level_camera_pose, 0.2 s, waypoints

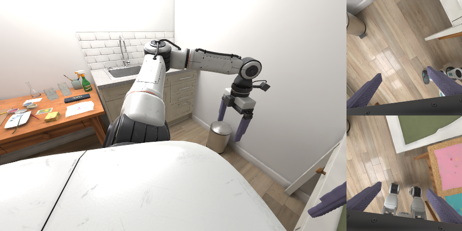R 285 278 16, 0 100 0, 18 0 -98, 128. L 248 363 422, 0 100 0, 18 0 -98, 128. Base. Head 80 35. Camera 1316, 0 57 82, 100 0 0
R571570254500600500518500402128 L562591355500600500518500402128 B500500500 E500500

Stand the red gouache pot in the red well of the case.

R571569254 B501500463 E499500
